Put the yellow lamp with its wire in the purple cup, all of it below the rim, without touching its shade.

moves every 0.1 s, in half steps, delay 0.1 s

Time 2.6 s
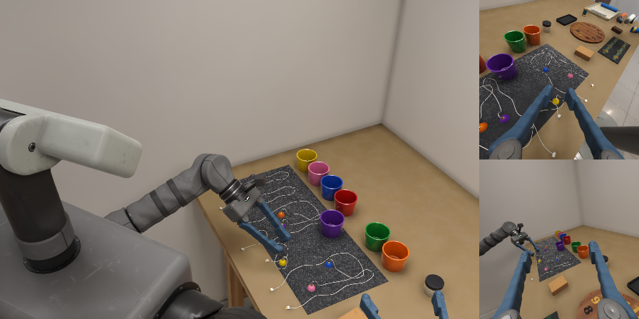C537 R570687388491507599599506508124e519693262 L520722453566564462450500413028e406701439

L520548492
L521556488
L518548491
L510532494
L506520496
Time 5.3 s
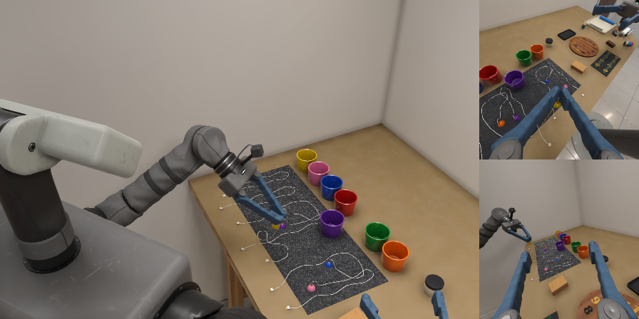C537 R570687388491507599599506508124e519693262 L519696452569564466455501411000e407694446

L495348506498472499500e504428558
L501348507498472499500e512414562
L512348513499472497500
L520346519499472497500e529390559
L530346521499472497500e538380553
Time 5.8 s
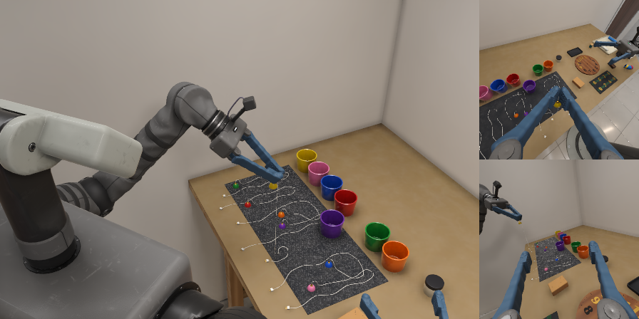C537 R570687388491507599599506508124e519693262 L518664454574564479473500404000e409679458

L537346525501472498500e538364550
L544348529501472498500e546360538
L548350533501470498500e541350530
L555360538499470497500e544356515
L562372542499470497500e542360505
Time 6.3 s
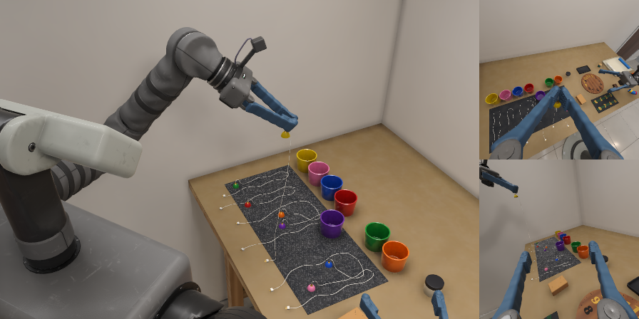C537 R570687388491507599599506508124e519693262 L525633459577563495493500400000e417651467

L569392546499470497500e547376492
L575410551501470498500e544384484
L579432553502470496500e550404476
L580450554502470496500e549418469
L580470555502470496500e551434465
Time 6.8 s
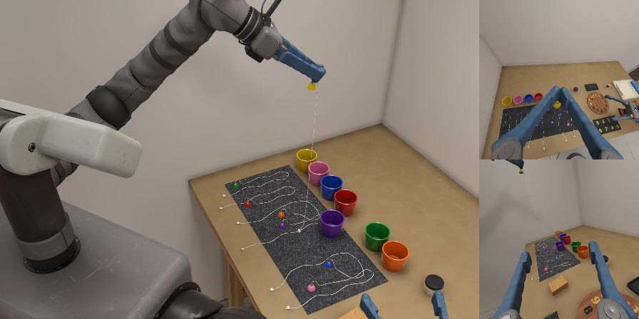C537 R570687388491507599599506508124e519693262 L540610469577563511515500401000e427624466

L578486555502470496500e550444462
L566496547502474496500e544456466
L552502535502480496500e535470470
L531502522
hold
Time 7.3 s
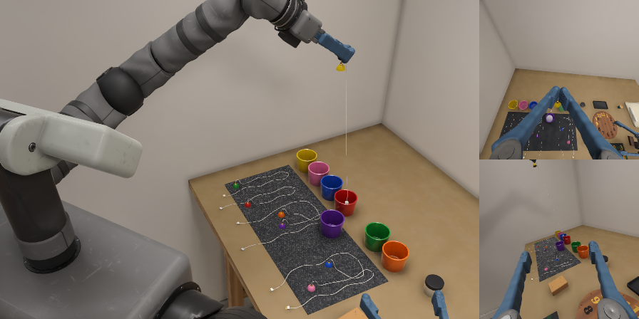C537 R570687388491507599599506508124e519693262 L555606480574562527534499406000e438611458

hold
hold
hold
hold
hold
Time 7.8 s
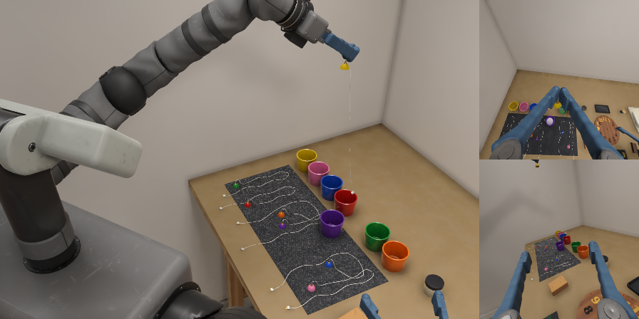C537 R570687388491507599599506508124e519693262 L556606481574561528535500406000e438611458

hold
hold
hold
hold
hold
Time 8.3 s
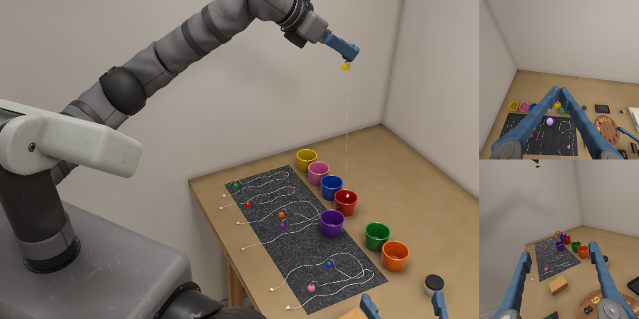C537 R570687388491507599599506508124e519693262 L556606481574561528535500406000e438612458

hold
hold
hold
hold
hold
